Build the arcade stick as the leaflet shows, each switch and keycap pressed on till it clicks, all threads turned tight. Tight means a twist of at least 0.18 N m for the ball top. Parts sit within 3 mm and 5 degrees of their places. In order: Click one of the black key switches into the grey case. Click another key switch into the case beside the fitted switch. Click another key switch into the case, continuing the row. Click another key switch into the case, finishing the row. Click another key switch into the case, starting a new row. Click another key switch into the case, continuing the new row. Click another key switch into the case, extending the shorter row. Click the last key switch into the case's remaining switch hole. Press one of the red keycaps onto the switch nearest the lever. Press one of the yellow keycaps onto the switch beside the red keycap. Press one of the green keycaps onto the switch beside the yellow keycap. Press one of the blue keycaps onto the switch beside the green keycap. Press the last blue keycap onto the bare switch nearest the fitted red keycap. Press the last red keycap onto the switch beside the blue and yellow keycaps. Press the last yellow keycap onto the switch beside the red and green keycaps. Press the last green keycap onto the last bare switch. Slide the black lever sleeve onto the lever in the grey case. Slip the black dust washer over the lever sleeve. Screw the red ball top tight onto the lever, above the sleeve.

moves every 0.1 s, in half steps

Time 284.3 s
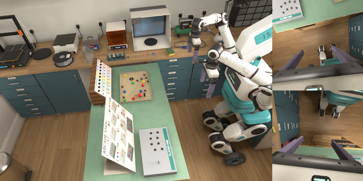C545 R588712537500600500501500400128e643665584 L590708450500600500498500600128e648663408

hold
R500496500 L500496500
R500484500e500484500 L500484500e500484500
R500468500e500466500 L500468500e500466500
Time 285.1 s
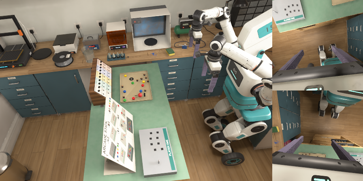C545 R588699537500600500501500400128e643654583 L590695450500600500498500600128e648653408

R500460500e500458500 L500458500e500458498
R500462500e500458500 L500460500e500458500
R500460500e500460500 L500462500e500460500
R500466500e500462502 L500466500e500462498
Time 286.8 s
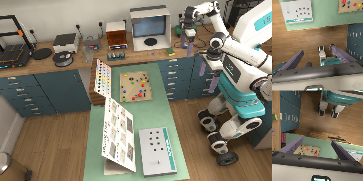C545 R568688521500600500515500401128e616641575 L582684436500600500484500599128e645639401

R499500498 B552503567
L499502496 B556503572
B558504575
R501500498 B559505576
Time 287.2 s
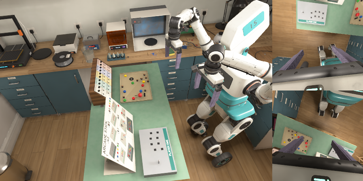C545 R541688491500600500536500407128e577641554 L573685410500600500463500593128e643640391

B559505576
B557504574
B553503569
B548503562
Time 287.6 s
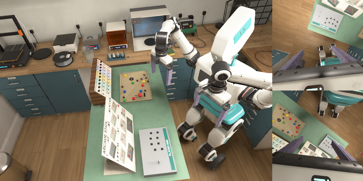C545 R521689454500600501556500417128e541641523 L570685383500600500443500582128e642640379

B543502555
B536502547
B528501537
R501498504 L500498503 B519500525
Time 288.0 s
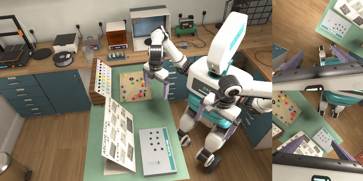C545 R513689427500600501568500427128e523641499 L572685364500600500432500573128e644640372

B510500514
L498498504
hold
R501500502 L501500502
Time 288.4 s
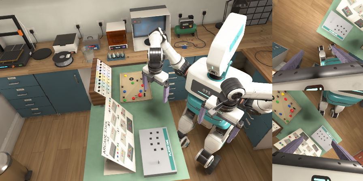C545 R512688424500600500570500428128e520641496 L573684362500600500430500571128e644640371

hold
hold
hold
hold
E494502
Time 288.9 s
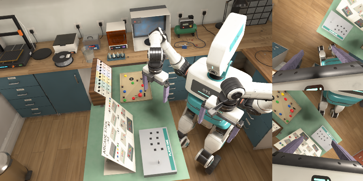C545 R512688424500600500570500428128e520641496 L573684362500600500430500571128e644640371

E473507
E441515
E408524
E381531
